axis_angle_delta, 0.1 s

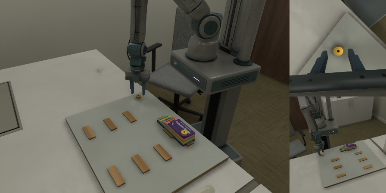R 410 -8 55, 0 0 -100, -80 60 0, 46. Base. Camera 754 865 645, -33 -77 -55, -92 40 0

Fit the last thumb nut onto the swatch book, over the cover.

position: 0.0 0.0 -0.2
base: 0.0 0.0 0.0
